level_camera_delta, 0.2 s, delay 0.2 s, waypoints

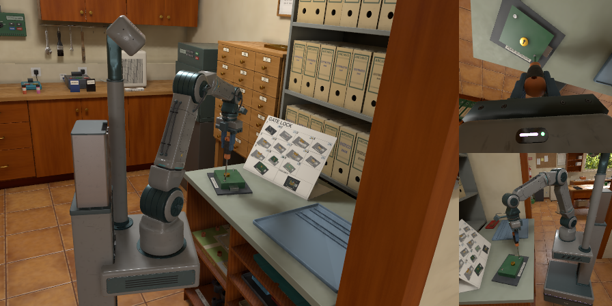R 27 543 1557, 0 100 1, 78 1 -63, 32. Base. Camera 750, 2 35 94, 100 -7 0

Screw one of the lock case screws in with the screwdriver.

R501500500500389499490 B500500500
